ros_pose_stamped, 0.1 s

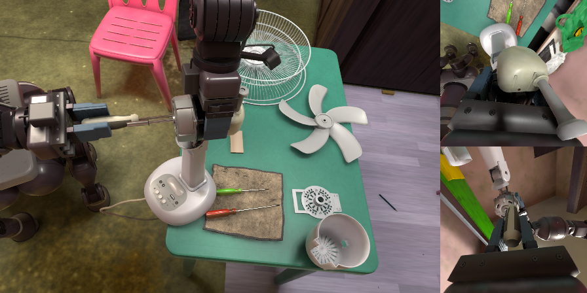R 464 348 1035, 21 98 -3, -97 22 11, 25. L 532 516 1053, 20 -12 -97, 96 -20 22, 74. Camera 788 368 1447, -42 30 -86, 43 90 10
right_pose: {position: {x: 0.4637, y: 0.3476, z: 1.0352}, orientation: {x: -0.418, y: 0.585, z: 0.466, w: 0.516}}
right_gripper: {position: 0.0249}
left_pose: {position: {x: 0.5322, y: 0.5161, z: 1.0534}, orientation: {x: 0.774, y: 0.623, z: 0.040, w: 0.108}}
left_gripper: {position: 0.0744}

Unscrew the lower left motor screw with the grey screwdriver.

right_pose: {position: {x: 0.4640, y: 0.3518, z: 1.0369}, orientation: {x: -0.448, y: 0.558, z: 0.435, w: 0.546}}
right_gripper: {position: 0.0000}
left_pose: {position: {x: 0.5310, y: 0.5105, z: 1.0556}, orientation: {x: 0.769, y: 0.628, z: 0.027, w: 0.114}}
left_gripper: {position: 0.0650}
